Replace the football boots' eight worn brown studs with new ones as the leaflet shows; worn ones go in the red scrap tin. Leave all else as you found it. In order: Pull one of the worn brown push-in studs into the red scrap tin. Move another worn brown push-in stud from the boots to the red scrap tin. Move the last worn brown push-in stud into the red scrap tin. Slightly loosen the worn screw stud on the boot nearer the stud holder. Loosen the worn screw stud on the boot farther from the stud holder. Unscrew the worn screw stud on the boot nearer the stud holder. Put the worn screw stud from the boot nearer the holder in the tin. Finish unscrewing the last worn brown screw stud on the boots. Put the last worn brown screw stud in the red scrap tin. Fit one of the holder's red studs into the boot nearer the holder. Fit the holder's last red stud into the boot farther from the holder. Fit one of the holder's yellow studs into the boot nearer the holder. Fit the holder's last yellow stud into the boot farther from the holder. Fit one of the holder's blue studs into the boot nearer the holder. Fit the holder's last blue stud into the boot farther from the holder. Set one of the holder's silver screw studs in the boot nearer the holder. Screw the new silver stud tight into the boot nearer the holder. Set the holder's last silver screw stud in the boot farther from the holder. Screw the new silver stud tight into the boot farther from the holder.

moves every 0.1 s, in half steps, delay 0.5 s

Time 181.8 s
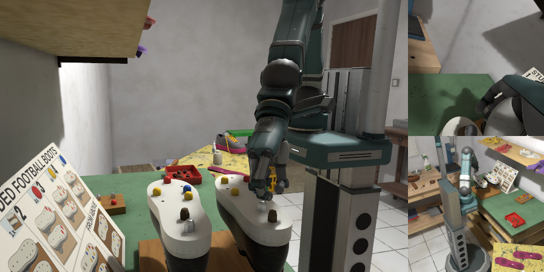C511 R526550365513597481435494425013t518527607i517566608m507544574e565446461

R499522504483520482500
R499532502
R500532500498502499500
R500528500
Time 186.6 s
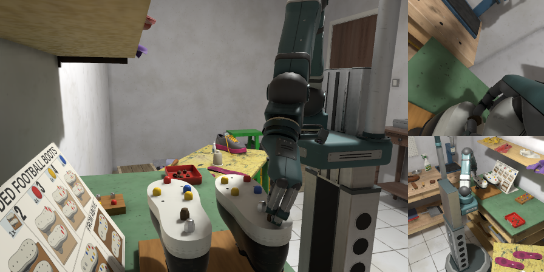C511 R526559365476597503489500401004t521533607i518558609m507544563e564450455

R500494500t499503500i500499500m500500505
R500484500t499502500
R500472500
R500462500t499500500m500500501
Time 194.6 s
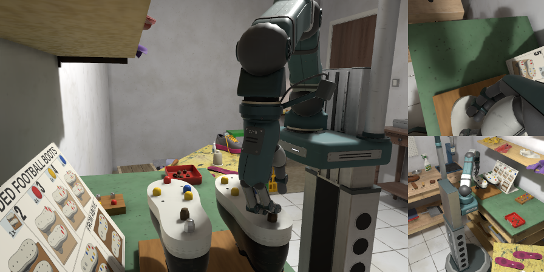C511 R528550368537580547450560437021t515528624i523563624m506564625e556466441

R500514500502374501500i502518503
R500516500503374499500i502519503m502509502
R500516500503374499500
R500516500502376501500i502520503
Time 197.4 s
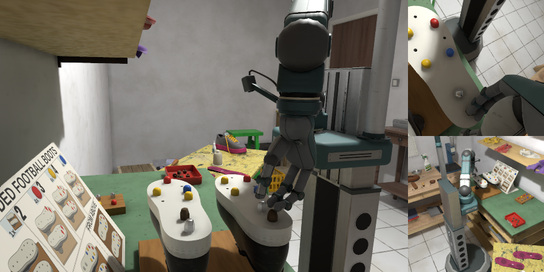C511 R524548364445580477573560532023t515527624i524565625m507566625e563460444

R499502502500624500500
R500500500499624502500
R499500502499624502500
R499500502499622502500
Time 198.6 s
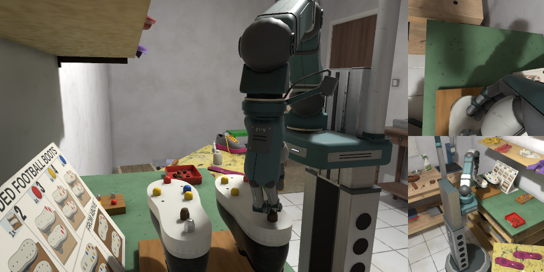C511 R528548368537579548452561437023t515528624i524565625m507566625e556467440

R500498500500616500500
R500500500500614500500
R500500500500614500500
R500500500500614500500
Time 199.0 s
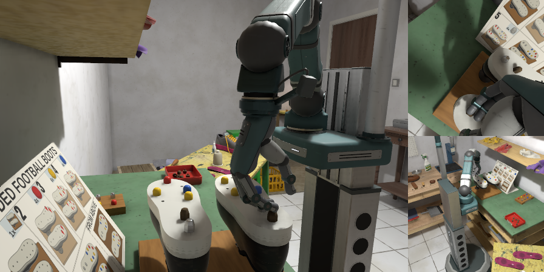C511 R529548366560580504420560496023t515528624i524565625m507566625e557462444

R501500498500614500500
R501502498500612500500
R500504500500606500500
R499512502500568500500
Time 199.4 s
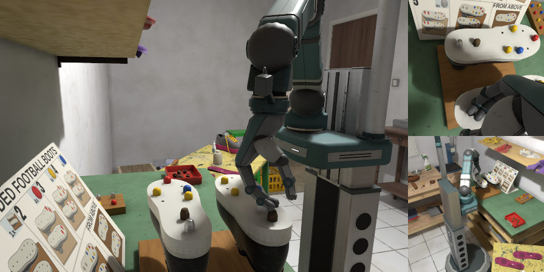C511 R528548364543580458443560556023t515528624i524565625m507566625e559457448

R500522500500520500500
R500518500500460500500
R499514497502414501500i500504501
R499512496502390501500i501507502m500504502
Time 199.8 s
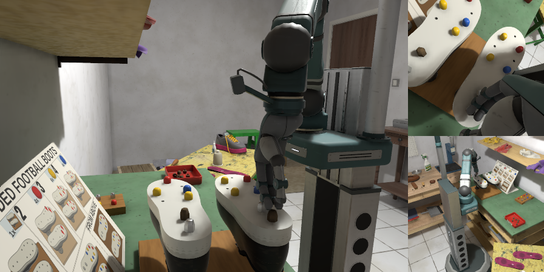C511 R527548363500580440500560580023t515528624i524565625m507566625e562456448

R499512496500384500500i501508502m500505502
R499510496500384500500i501509502m500506502
R502510494500384500500i501510502m500507502
R501512496500382500500i502511502m500507502
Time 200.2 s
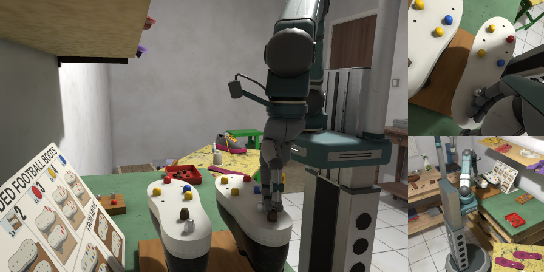C511 R527550364499580439502561580019t515528624i523560624m506562624e562456447

R501512498500382500500i502511503m501507503
R501512498500380500500i502512503m501508503
R501512496500380500500
R501514496500378500500i502513503
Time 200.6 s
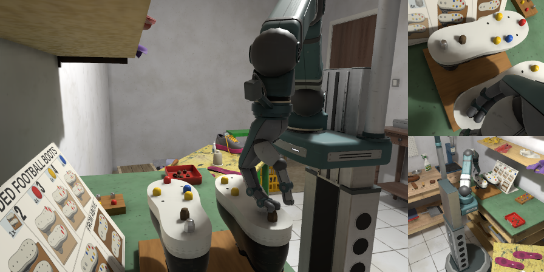C511 R528550364543580458444560557020t515528624i523561624m506563624e560457447

R501514498500378500500i502513503m501508502
R503514499500376500500i502514503
R503512499500374500500i502515503
R503514499502374501500i502516503m502508503
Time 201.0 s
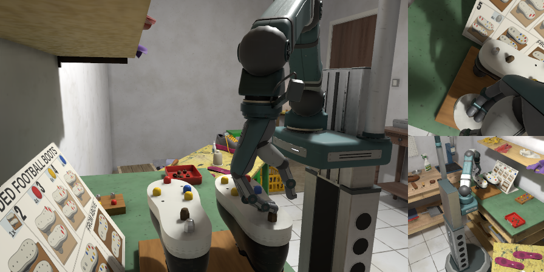C511 R529550366560580503420560496021t515528624i524562624m506564625e557461445

R503514499502374501500i501516503
R503514499502374501500i501517503m502508503
R501514498503372499500i501518503
R501514498503372499500
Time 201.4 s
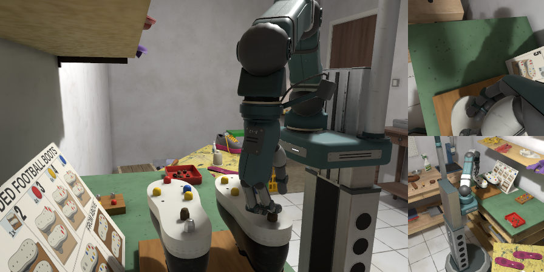C511 R528550368537580547451560437021t515528624i524562625m506565625e556466441

R501514498503372499500i501519502m502508502
R501514498502374501500i501520502
R501514498502376501500m503509502
R501514498502376501500i501521503
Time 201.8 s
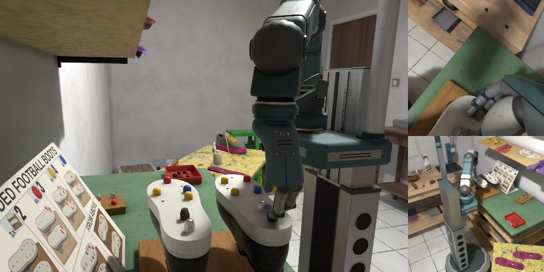C511 R526550368487580558517559421022t515528624i524562625m506565625e557468438

R503514499503376499500i500521503
R503516499503378499500i500521503
R502516501503380499500i500522502
R502516501502380501500m502507502
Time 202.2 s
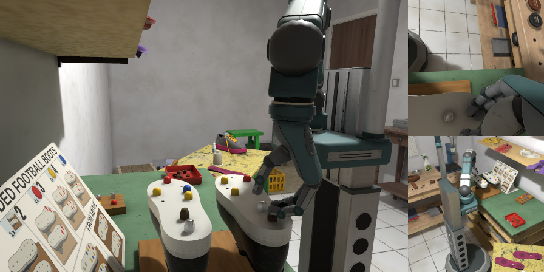C511 R524550367446580527571560463022t515528624i524563624m506566625e560466439

R502514501502390501500i499523502
R502504501503428499500
R502494501503470499500m502506502
R503494503i499521502m502504502
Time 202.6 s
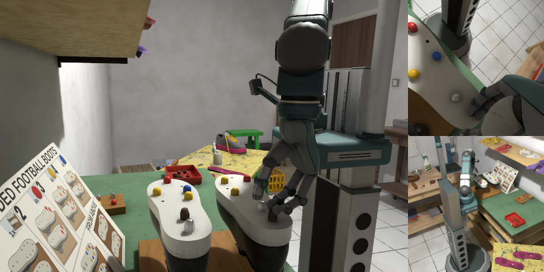C511 R524549365444580477574561530023t515528624i524564625m506567625e563461442

Rm502501501
Ri499516501m502498500
Ri500512501m499495498
R500506500503506499500i500510501m498494498
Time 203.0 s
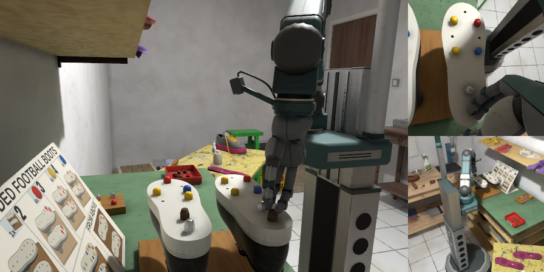C511 R525549363468579449542561567026t515527624i524567625m506570626e563458446

R500506500500544500500i500509501
R500508500500586500500i500508500
R500506500500610500500i501506500
R501506498500616500500i501505500
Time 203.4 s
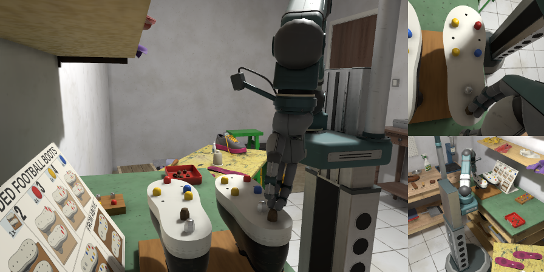C511 R526547363468580448542561568030t515527624i523573627m509571627e563457446

R501504498500620500500i501505500
R500504500500620500500i502503500
R498504499500620500500i502501500
R498500499500622500500i501493499
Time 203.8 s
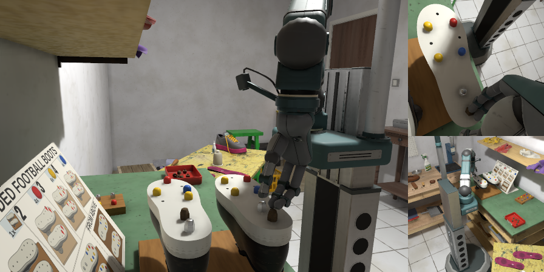C511 R525548364451580465565560546027t515527624i522572627m507566626e563458445

R500500500500624500500i500491499
R499500502500624500500i499493499
R497500501499624502500
R499500502500624500500
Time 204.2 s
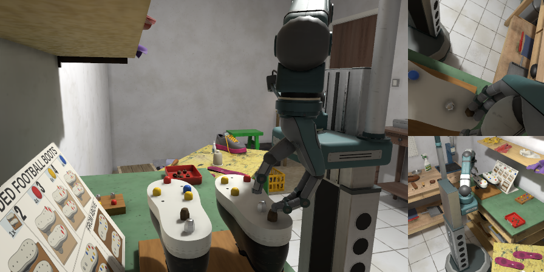C511 R524548366442580514578560482029t515527624i524575626m507566626e562463441

R500500500500622500500
R500500500499624502500
R499500502497624501500
R501500503499622502500
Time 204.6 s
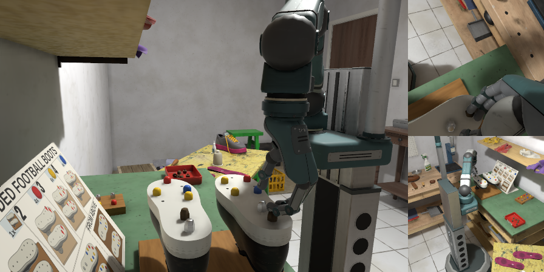C511 R525548368474580555535560428024t515527624i524567625m507566626e559468438

R500500500500622500500
R500500500500620500500
R500500500500620500500
R501498503500618500500
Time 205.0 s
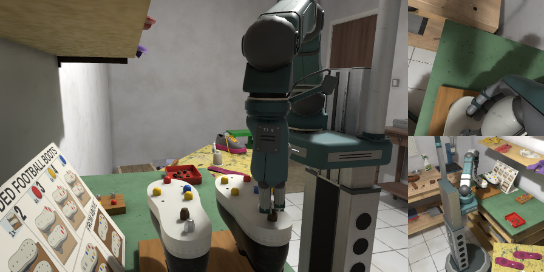C511 R527548368525580555467561428024t515527624i524566625m507566626e556467439

R502500501500618500500
R501500498500616500500
R500500500500614500500
R500500500500614500500
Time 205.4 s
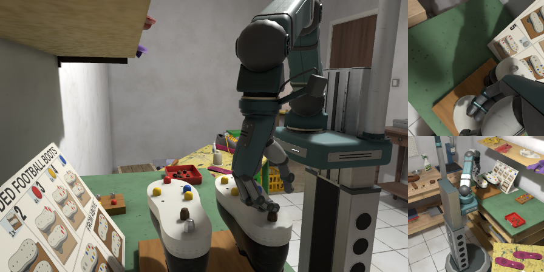C511 R529548366558580516423560478024t515527624i524566625m507566626e556463443

R502500501500614500500
R500500500500614500500
R500500500500614500500
R500502500500606500500
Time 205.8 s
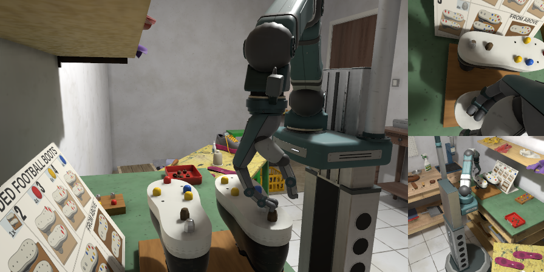C511 R529548364551580468433560543024t515527624i524566625m507566626e559458447

R500512500500568500500
R500522500500518500500
R499520502500460500500
R498514499502414501500
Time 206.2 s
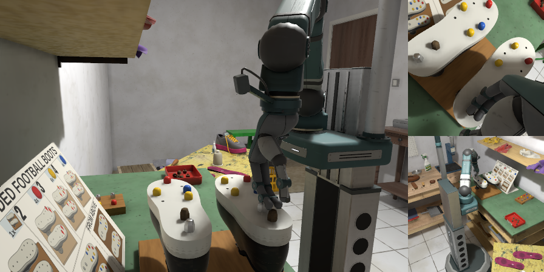C511 R527548363517580442477560576024t515527624i524566625m507566626e562456448

R497512495502390501500i501507502
R497510495500384500500i501508503m500504501
R499510496500384500500i501509503
R500510494500384500500i502510503m501505501
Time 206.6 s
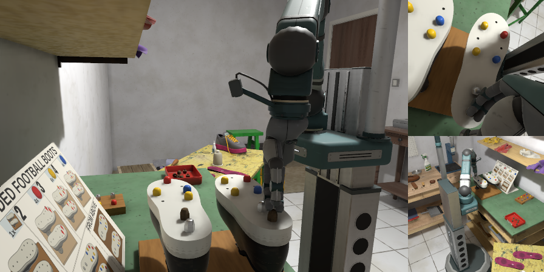C511 R527550364490579440513561578021t515527624i523561624m506564625e563456447

R499512496500382500500i502511503
R501512496500382500500i502512503
R502512494500380500500i502513503
R502512494500380500500i502514503m501504501
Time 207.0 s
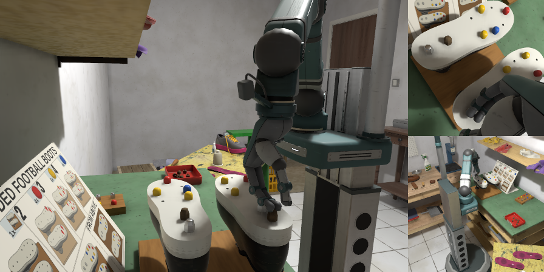C511 R528550364533580450456560567020t515528624i523560624m506564625e560457448

R504512495500378500500i502515503m501504502
R504512495500378500500i503516503
R503514497500376500500i503517503m501504502
R503514497500374500500i503518503
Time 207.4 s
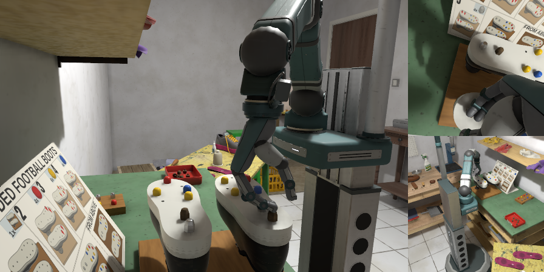C511 R529550366560580490421560514021t515528624i523561624m506565625e558460446

R506514495500374500500i503519503
R505514497500374500500i503520503m501505501
R504514499502372501500i503521503
R504514499502372501500i503522503
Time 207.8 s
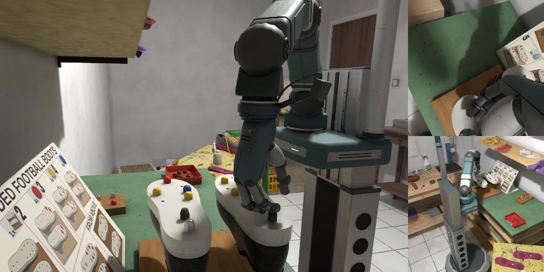C511 R528550367547580538438560450021t515528624i523561624m506565625e556465442

R504514499502372501500i504523503m501505502
R504514501503374499500m501506502
R502514501504374499500i504524503
R502514501503374499500i504525503
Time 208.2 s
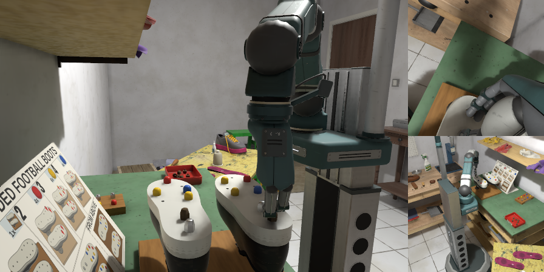C511 R526550368500580559499559420021t515528624i523561624m506565625e557468439

R502514501502376501500i504526503
R502514501502376501500i504527502
R502514501503378499500i504527502
R500516500504380499500i503528502
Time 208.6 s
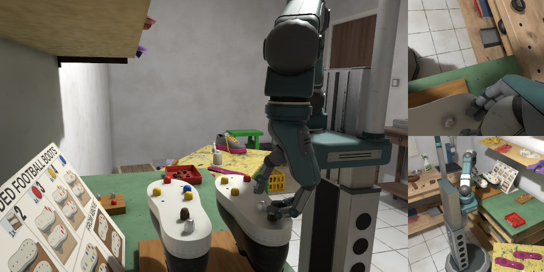C511 R525550367453580537561560449021t515528624i523561624m506565625e560467438

R499516502503382499500i503528502m501503501
R499514502502388501500
R500504500502426501500i503528502m501502501
R500494500500476500500
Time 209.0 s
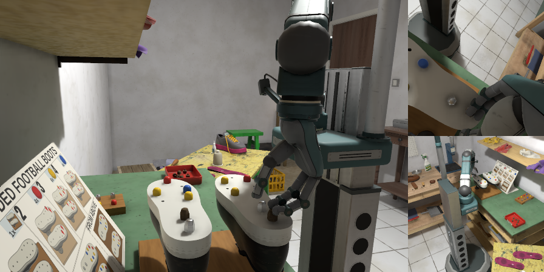C511 R524549365440579488578561514023t515528624i524563624m507567626e562462441

R501488503496526501500m500499500
R503486505489560503500i502522501m500497499
R503490503483578501500i501516500m499497498
R500490500479582500500i498485500m499497499
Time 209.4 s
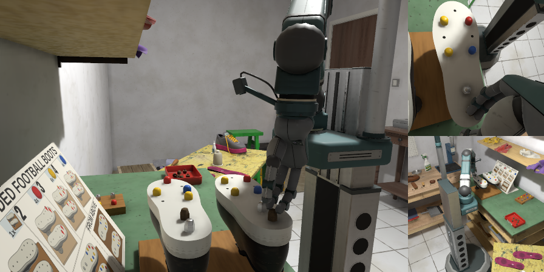C511 R525549363465579450545561565025t515528624i524565625m507569626e563458445

R500492500480582496500i497477499
R500492500479582493500i498479498m500499500
R500496500478582491500
R500496500476582488500
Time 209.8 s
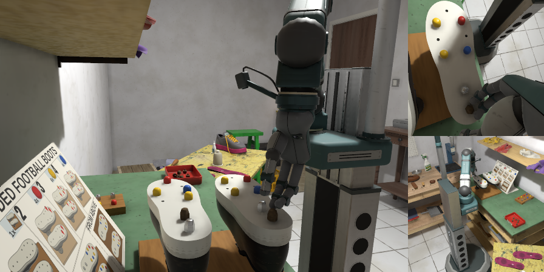C511 R525546364453576455558565549037t515527624i527590627m507568626e564456447

R499496502477580487500
R501496503476578484500
R502498501474578483500
R502498501474578482500
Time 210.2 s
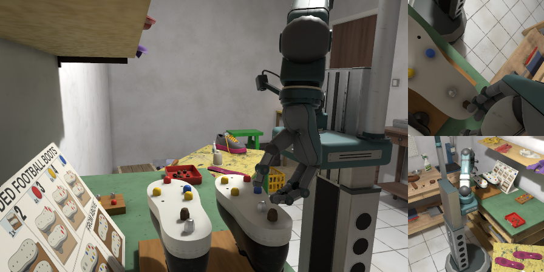C511 R524544365435573478575566499025t515527624i524568626m506566625e565453450

R500498500474578477500
R500498500472578476500
R500498500470576474500
R502498501471574472500
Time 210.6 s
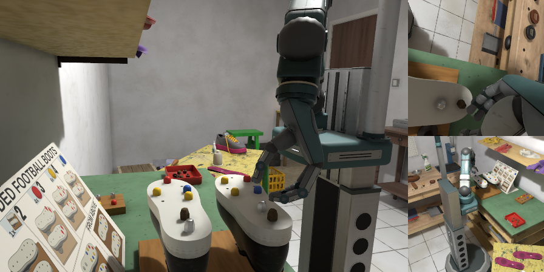C511 R524544366437577503565555447024t515527624i524566625m506566625e566451452

R502500501469572471500
R500500500470570470500
R500500500472564470500
R500500500474554475500
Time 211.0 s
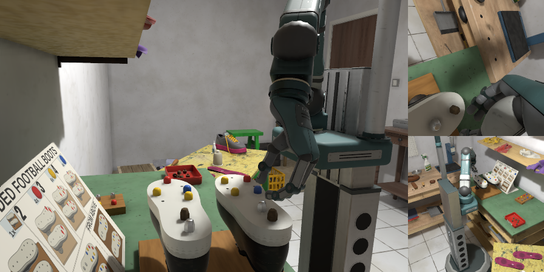C511 R525544366456588517531532411024t515527624i524566625m506566625e566449455

R500500500484532484500
R500500500494512494500
hold
hold
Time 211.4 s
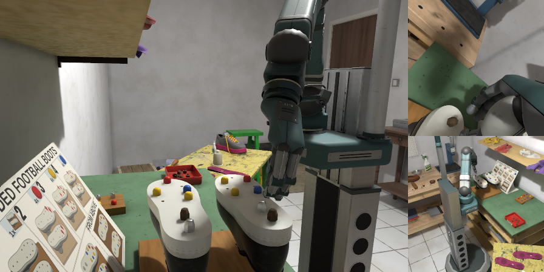C511 R526544366484598512485510402024t515527624i524566625m506566625e566447459

R501500503495510494500
R499500502490520491500
R500500500490516491500
R500500500
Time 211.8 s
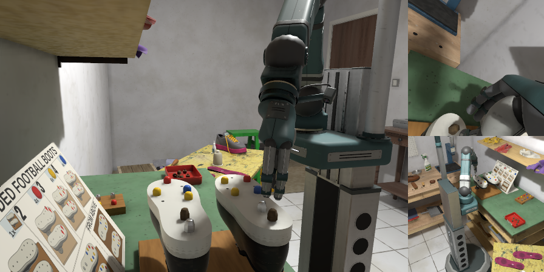C511 R526544366495600505467503406024t515527624i524566625m506566625e566446461

hold
hold
R479500500500502500500
R458498500500506500500
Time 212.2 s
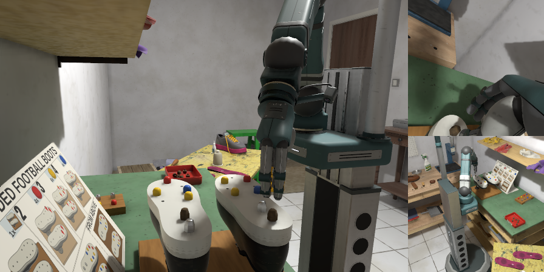C511 R526544366499600501459500409024t515527624i524566625m506566625e566445461

R435500499500510500500
R421500498500512500500
R406500500500516500500
R398500504500516500500
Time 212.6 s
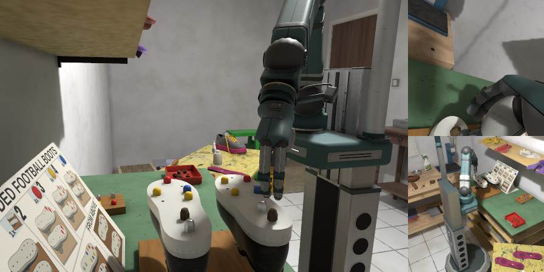C511 R526544365500600500458500409024t515527624i524566625m506566625e566445462

R403500508500514500500
R417500510500512500500
R439500508500510500500
R456500507499506502500
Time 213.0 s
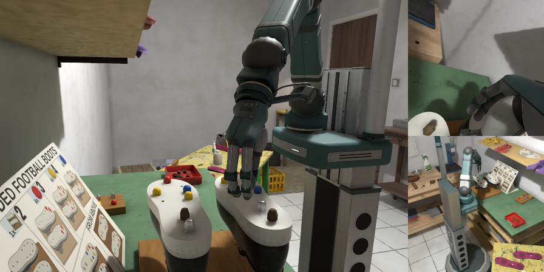C511 R513544365500600500451500413024t515527624i524566625m506566625e562448460

R475500505499504502500
hold
hold
R499500502
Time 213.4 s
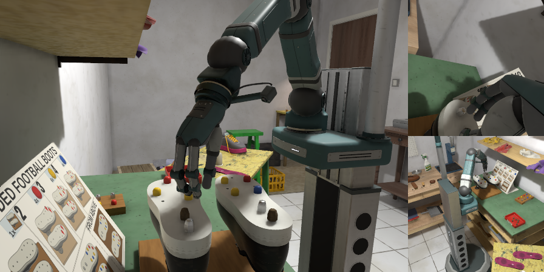C511 R494544366501600501442501418024t515527624i524566625m506566625e554452457

R499500502499506496500
R499502502493534475500
R502504501487566454500
R500504500484586445500
R500504500486592445500
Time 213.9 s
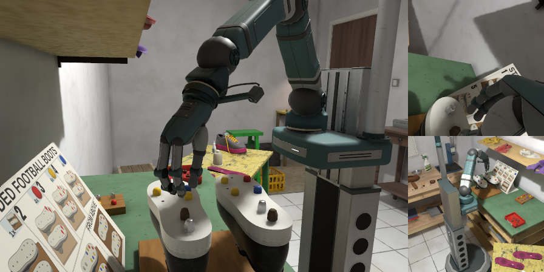C511 R490544367500600500440500420024t515527624i524566625m506566625e552454457

R499504502489592448500
R499506502490592451500
R497506501493594454500
R499506502495596456500
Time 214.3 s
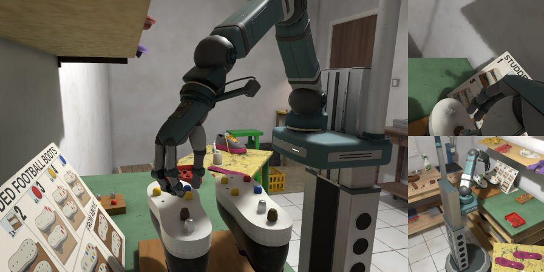C511 R491544367511599496429505430024t515527624i524566625m506566625e550455456

R500504500498596460500
R500506500499596462500
R498506499503598465500
R498506499505598470500
